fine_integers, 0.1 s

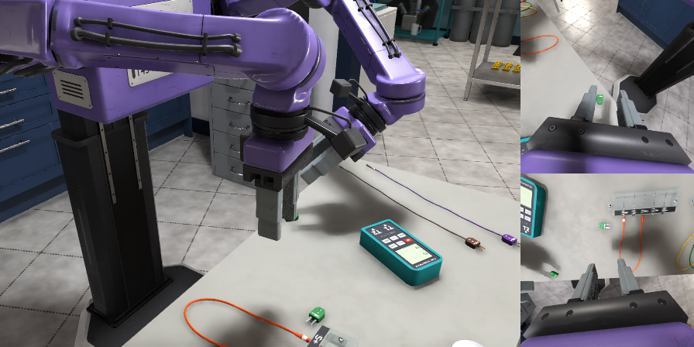R 573 -260 943, 0 0 -100, 12 -99 0, 38. L 494 -41 897, -55 -54 -64, -71 71 0, 38. Camera 819 -672 1267, -49 73 -47, 83 56 0
57267,-25997,94321,-31352,-1937,61,3807,49379,-4051,89679,8823,-21198,4103,3779

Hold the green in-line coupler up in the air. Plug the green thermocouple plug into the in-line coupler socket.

59190,-25456,92301,-30154,-8667,-54,3807,49165,-5464,86610,9150,-20528,4635,3779
